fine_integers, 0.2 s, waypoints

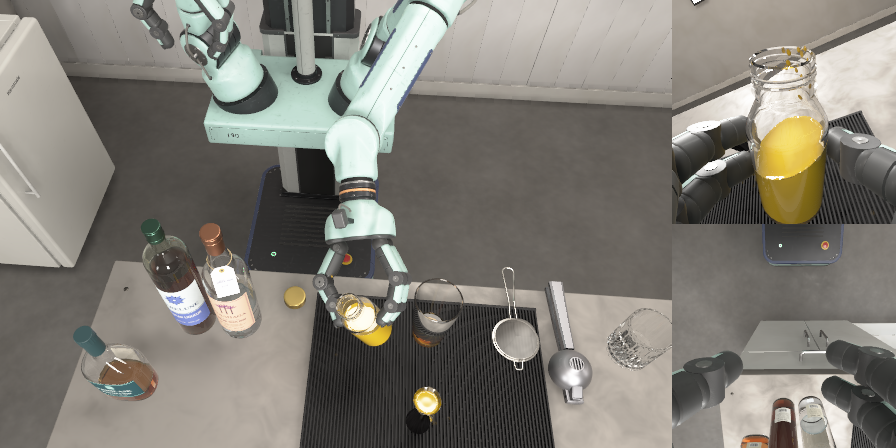R 447 -116 403, 0 0 -100, 7 100 0, 62, tips 0 -43 176, 15 41 178, -15 41 178. L 819 201 193, 89 12 -44, -4 -94 -35, 51, tips 0 41 176, 15 -32 178, -15 -33 178. Camera 1177 190 956, -56 -5 -82, -8 100 0
44661,-11554,40257,-1061,-31365,-15,6193,0,-4325,17641,1517,4118,17778,-1517,4118,17778,81875,20146,19279,-24304,3228,-14689,5074,0,4079,17650,1517,-3216,17790,-1517,-3273,17790

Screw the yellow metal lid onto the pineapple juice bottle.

48010,-9671,37706,-3642,-31256,-36,6223,0,-4268,17625,1517,4118,17762,-1517,4118,17762,78742,16400,17213,-24946,3643,-15770,3583,0,1583,16966,1517,-1272,17272,-1517,-1219,17234
